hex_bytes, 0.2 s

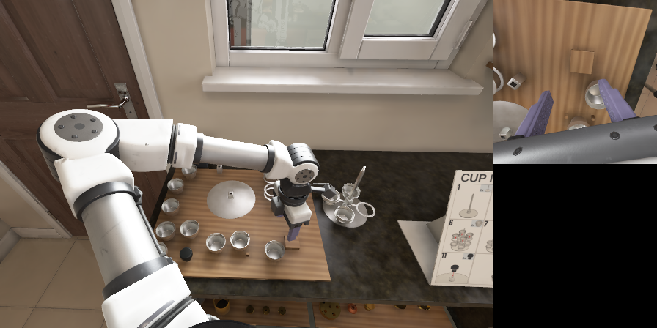R 105 543 347, 0 100 2, 29 2 -96, 64. Base. Head -15 43. Camera 636, 0 68 73, 100 0 0

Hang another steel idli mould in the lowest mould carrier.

69D9268478008008006B8800800800800800
